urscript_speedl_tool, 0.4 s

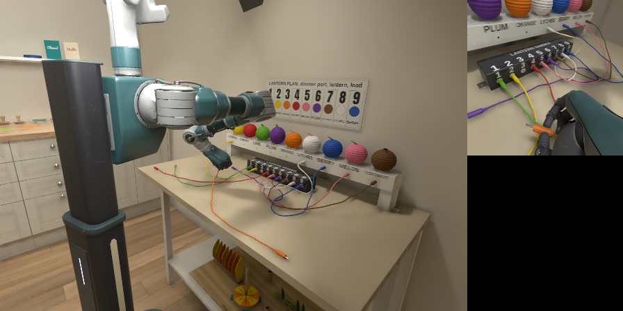R -46 383 1070, 9 89 45, 94 7 -33, 1, tips 18 36 106, 19 57 107, 7 45 64, -10 42 56, -22 42 52. Base. Camera 442, 1 29 96, 100 -2 0

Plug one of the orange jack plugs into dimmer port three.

speedl(in_tool([0.080, 0.143, 0.034, -0.29, 0.05, 0.65]), a=5)
rq_move(255)
set_thumb([0.000, 0.000, 0.000])
set_index([0.000, 0.000, 0.000])
set_middle([0.000, 0.000, 0.000])
set_ring([0.000, 0.000, 0.000])
set_little([0.000, 0.000, 0.000])
set_base([0.000, 0.000, 0.000])
